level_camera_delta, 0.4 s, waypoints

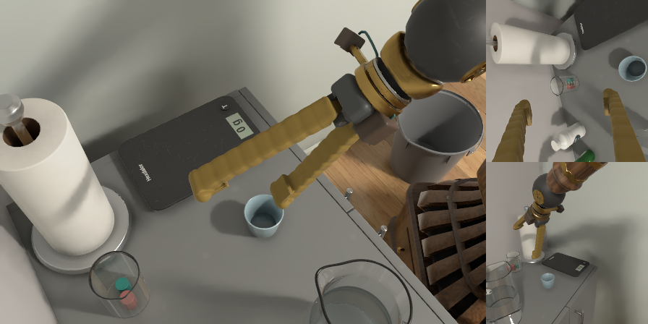R -5 580 338, -68 72 -15, 66 68 31, 140. Camera 844, -1 83 55, 100 1 0

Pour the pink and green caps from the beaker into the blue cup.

R462520487480526488500
